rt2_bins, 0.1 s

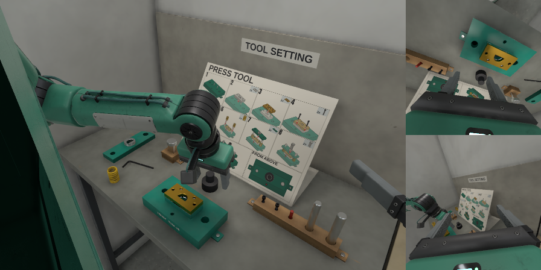R 527 -19 315, 40 92 -7, 92 -40 -5, 110. L 426 274 119, 24 11 -96, -47 88 -1, 65. Base. Camera 150 -91 555, 47 68 -56, 82 -57 0

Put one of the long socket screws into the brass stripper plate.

0 128 128 128 128 128 128 0 140 121 129 124 135 140 135 128 128 128
